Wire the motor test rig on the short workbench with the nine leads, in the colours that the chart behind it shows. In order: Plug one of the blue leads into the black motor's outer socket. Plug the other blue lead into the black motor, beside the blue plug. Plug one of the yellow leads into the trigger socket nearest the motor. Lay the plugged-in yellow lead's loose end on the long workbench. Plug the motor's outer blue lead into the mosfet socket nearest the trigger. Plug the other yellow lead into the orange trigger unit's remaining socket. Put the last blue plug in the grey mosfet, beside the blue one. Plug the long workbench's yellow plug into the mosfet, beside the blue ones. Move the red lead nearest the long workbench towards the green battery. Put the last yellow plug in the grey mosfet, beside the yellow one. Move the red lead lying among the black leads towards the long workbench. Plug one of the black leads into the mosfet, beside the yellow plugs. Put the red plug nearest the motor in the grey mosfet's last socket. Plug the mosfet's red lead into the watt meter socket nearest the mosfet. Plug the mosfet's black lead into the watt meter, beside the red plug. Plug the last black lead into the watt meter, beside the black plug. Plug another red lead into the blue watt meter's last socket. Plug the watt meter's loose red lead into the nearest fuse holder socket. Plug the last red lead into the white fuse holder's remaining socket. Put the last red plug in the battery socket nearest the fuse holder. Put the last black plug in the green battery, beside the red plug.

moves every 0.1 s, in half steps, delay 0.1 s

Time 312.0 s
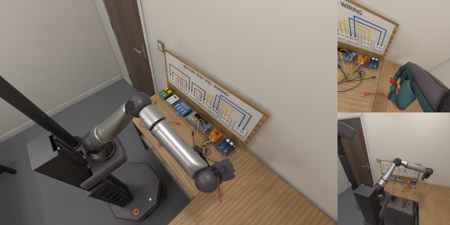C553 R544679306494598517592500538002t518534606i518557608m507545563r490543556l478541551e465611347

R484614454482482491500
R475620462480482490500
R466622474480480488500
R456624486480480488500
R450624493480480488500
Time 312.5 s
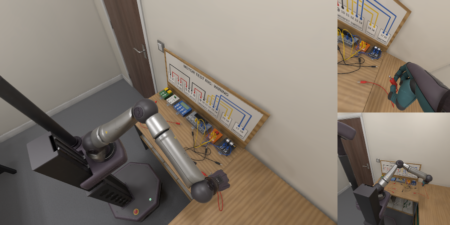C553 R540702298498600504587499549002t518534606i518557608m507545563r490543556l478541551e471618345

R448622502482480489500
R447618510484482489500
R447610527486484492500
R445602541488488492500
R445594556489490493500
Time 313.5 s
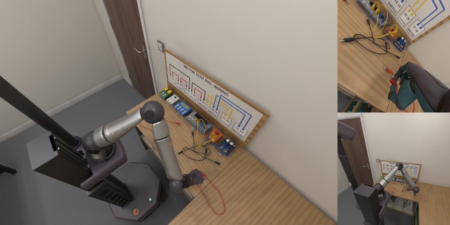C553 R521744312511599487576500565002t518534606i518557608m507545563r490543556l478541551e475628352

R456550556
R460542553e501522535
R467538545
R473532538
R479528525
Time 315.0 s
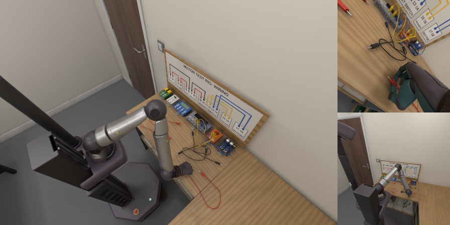C553 R511758325512598486575500566002t517534606i518557608m507545563r490542557l478541552e477635360

hold
hold
hold
Rt501505498i501496498
hold
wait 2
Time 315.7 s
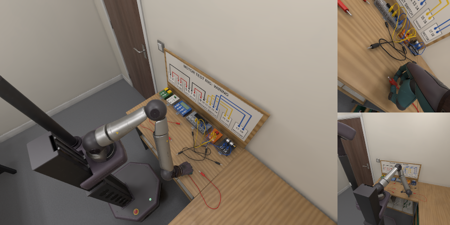C553 R511758325512598486575500566002t517534606i519557608m507545563r490542557l478541552e477635360

hold
Rt500502499i500498499
Rt499500500i500499500
Rt500498500i500502500
Rt500496500i500504499
Rt500494501i499507499m500499503r500499502l500499502
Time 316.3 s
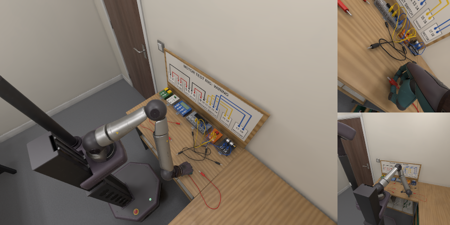C553 R511758325512598486575500566004t517533607i518559609m507545563r490542557l478541552e477635360

Rt500495500m500499506r500499504l500499504
Rt501499500l500499503
Ri500501500m500500506r500497504l501498503
R498494499i500499500m500500505r500498504l501498503
R498488499i500499500
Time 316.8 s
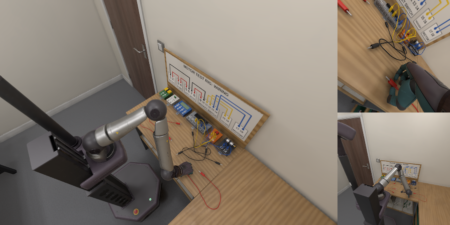C553 R511758325512598486575500566011t517529607i518565608m507544571r490540562l478539556e477635360

R498474499r500500502
R498458499m499500501r500500502l500500501
R498450499
R498452499r500501501l500501501
R498464499m500500501r500501501
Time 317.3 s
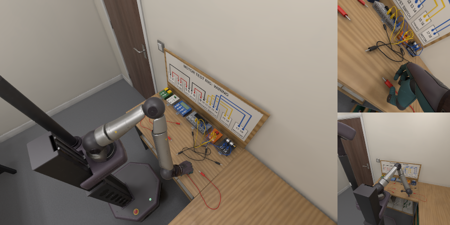C553 R511752325512598486575500566010t518529607i518565608m506544574r490539565l478538558e474628360

R498478499l500501501
hold
R500494500
hold
hold
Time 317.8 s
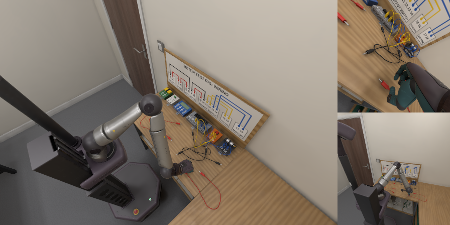C553 R511748325512598486575500566010t518529607i518565608m506544574r490540566l478539559e472626360

hold
R501492513500508500500
R507486529502518501500
R515478558505532504500
R525474584512544508500
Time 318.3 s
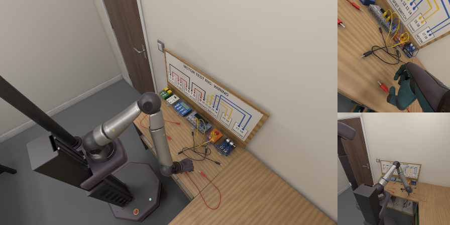C553 R512747329510599486580500560010t518529607i518565608m506544574r490540566l478539559e470623363

R532474604520548512500e455456542
R535478613527546514500e463462527
R537486616534544513500e473472515
R537492616536542512500e484482506
R537498616539540511500e491492504
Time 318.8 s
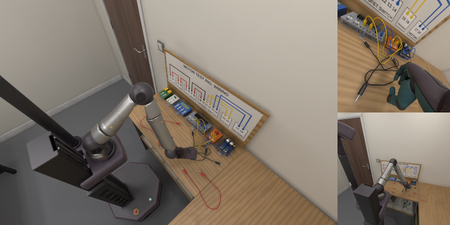C553 R519743352499600503595500531010t518529607i518565608m506544574r490540566l478539559e463616369

R536502618539538509500e498502506
R536508618539536509500e506514508
R536514618542532507500e514524508
R534520609544522506500e527536499
R529526597545514504500
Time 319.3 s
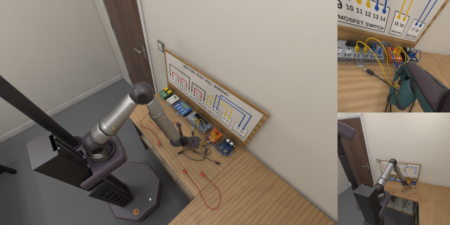C553 R526745376497595531600500508010t518529607i518565608m506544574r490540566l478539559e464618370

R522524570539506502500
R514520547529504500500
R508512525519502499500
hold
hold
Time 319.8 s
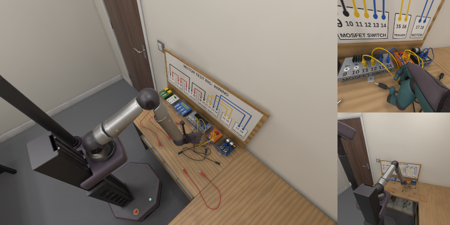C553 R529749387498587549600500505010t518529607i518565608m506544574r490540566l478539559e470625367

hold
hold
R497506510
R498514524500502500500
R496530538
R496540546500504500500
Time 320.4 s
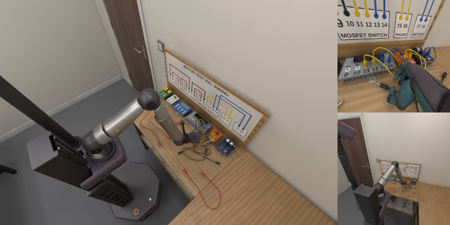C553 R529751390498587549600500504010t518529607i518565608m506544574r490540566l478539559e470627369

R496546536
R498544524
R498534508
R497524503
hold
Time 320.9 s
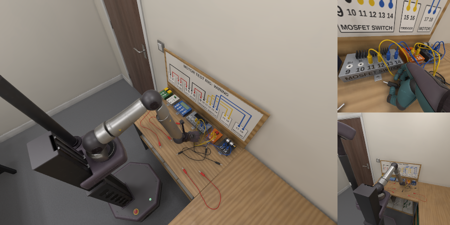C553 R529759395499587549600500503010t518529607i518565608m506544574r490540566l478539559e471634374

hold
hold
Rt500505500i501495500
hold
hold
Ri500495500
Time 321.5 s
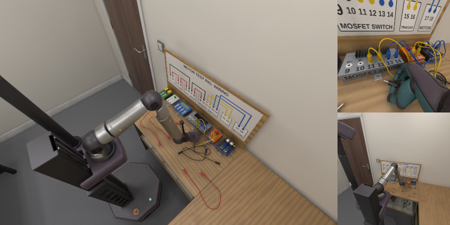C553 R529759395499587549600500503004t518533606i518561608m506544574r490540566l478539559e471634374

R499502498
Rt500498500i500499500
Rt500502498i501496498m500500499r500500499l501500499
Rt500506497i501494497m500500497r500500497l501500497
R496500499t500508496i501492496
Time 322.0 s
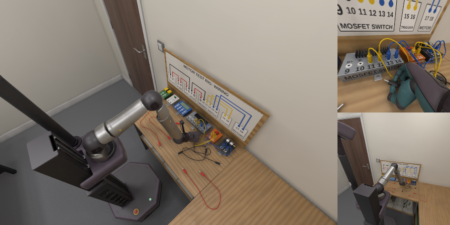C553 R529759395499587549600500503003t518533606i519558607m506544574r490540565l479539559e471635374

R496492499i501493497m500500497r500500497
R496482499m500500497r500500497l501501498
R499468498t500506498i501494498m500500497l501501498
R501460498t500503499i500496499m500500497r500500497l500501498
R501464498m500500497r500500497l500500498e488474497
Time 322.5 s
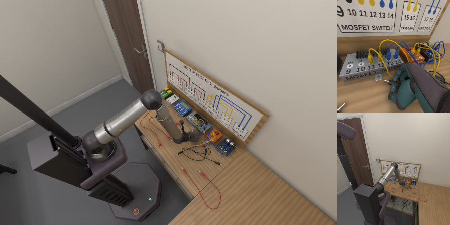C553 R529757395499587549600500503001t517534606i519557607m506544569r490540561l479540555e470631373

R498476499m500500497r500501498l500500498
Ri501496498l500501498
Rm500501498l500501499
Rr499501499
hold
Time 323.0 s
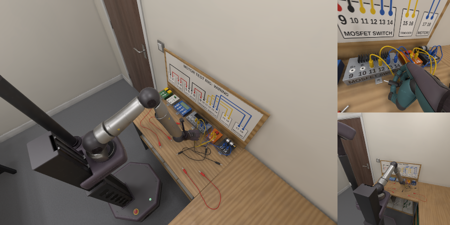C553 R529753395499587549600500503002t517534606i519558608m506544565r490541558l479541552e469629373

hold
R491488493494494500500t501505498i501494497r500501499
R482474489486486498500t501506498m500500499l500500499
R467452483474474497500r500501499
R456436480462462494500r500501499
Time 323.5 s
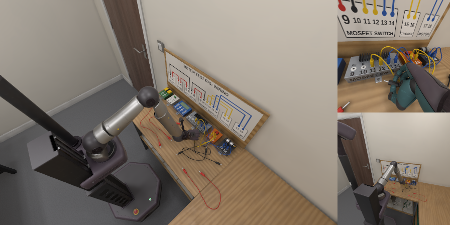C553 R527750394496590544600500509002t517534606i519557608m506545564r490542557l478541552e467625373

R449426482453454489500i501494497m500500499r500501499l500501499
R449426488448448486500t501507497i501493497
R455432496447446481500t501508496i501492496
R461440506448444479500t501510495i502490495
R469448514451446476500t501511494i502490494
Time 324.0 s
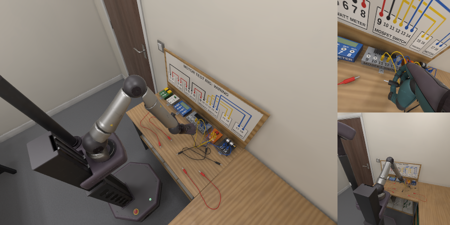C553 R518737391497600509591499543001t517534606i519557608m506545563r490543556l478542551e453609377

R475456524452446472500t501507497i501493497r500500499e423478562
R485466533455446467500t501506497i501494497e420498582
R491474539458446464500e420518594
R499484548461446460500e420538604
R507490552464446459500e420558609
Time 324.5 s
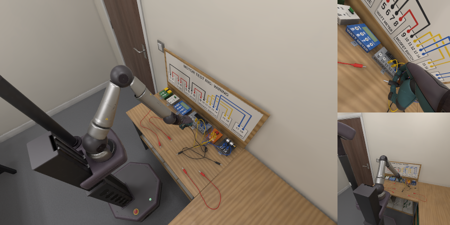C553 R516730396521596482568499573002t517534606i519557608m506545563r490543556l478542551e437609392

R513498558467446456500e421580613
R520504562470444452500e426602610
R530512566474444449500t501507497i501493496e436622605
R537520568477444446500t501509496i501492495e447638593
R543526570482446445500t501510496i501491495e462650579
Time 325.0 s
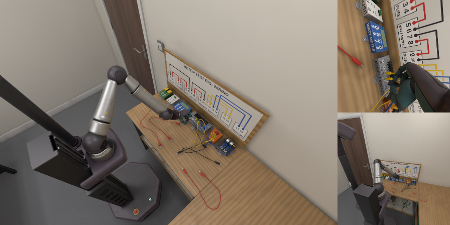C553 R522731409558579478536500593001t518534606i519557608m506545563r490543556l478542551e424628413

R547530569486448446500t501511494i501490494e477656562
R547532563491452450500t501512494i502489494
R545534554496458455500t502513493
R537528539499468466500
R526520526500478477500
